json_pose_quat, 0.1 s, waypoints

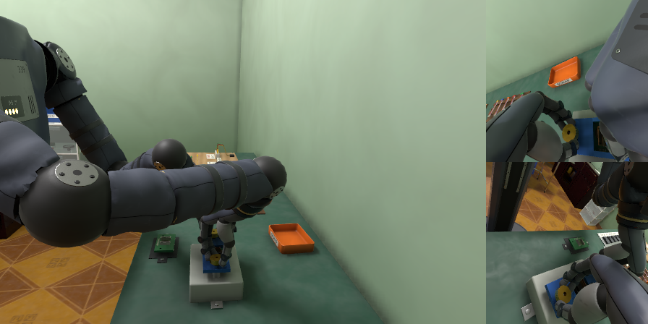R 511 -48 90, 0 0 -100, -67 74 0, 20, tips 15 30 124, 23 65 125, 7 64 125, -10 43 56, -22 42 50. L 500 72 89, 0 0 -100, -83 -56 0, 19, tips 15 -29 124, 24 -63 125, 6 -63 125, -10 -43 56, -22 -41 51. Base. Camera 519 -660 446, 6 97 -24, 100 -5 4
{"right": {"position": [0.511, -0.048, 0.090], "rotation": [0.001, 0.360, -0.933, -0.001], "gripper": 0.020, "thumb": [0.015, 0.030, 0.124], "index": [0.023, 0.065, 0.125], "middle": [0.007, 0.064, 0.125], "ring": [-0.010, 0.043, 0.056], "little": [-0.022, 0.042, 0.050]}, "left": {"position": [0.500, 0.072, 0.089], "rotation": [0.001, 0.882, -0.471, 0.001], "gripper": 0.019, "thumb": [0.015, -0.029, 0.124], "index": [0.024, -0.063, 0.125], "middle": [0.006, -0.063, 0.125], "ring": [-0.010, -0.043, 0.056], "little": [-0.022, -0.041, 0.051]}, "base": [0.000, 0.000, 0.000]}

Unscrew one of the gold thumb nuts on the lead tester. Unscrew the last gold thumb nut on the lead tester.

{"right": {"position": [0.510, -0.048, 0.089], "rotation": [0.001, 0.350, -0.937, 0.002], "gripper": 0.005, "thumb": [0.015, 0.032, 0.124], "index": [0.023, 0.064, 0.125], "middle": [0.007, 0.063, 0.125], "little": [-0.021, 0.041, 0.051]}, "left": {"position": [0.499, 0.072, 0.088], "rotation": [0.000, 0.878, -0.478, 0.000], "gripper": 0.005, "thumb": [0.015, -0.031, 0.124], "index": [0.024, -0.062, 0.125], "middle": [0.006, -0.062, 0.125], "ring": [-0.010, -0.042, 0.056], "little": [-0.021, -0.041, 0.051]}}
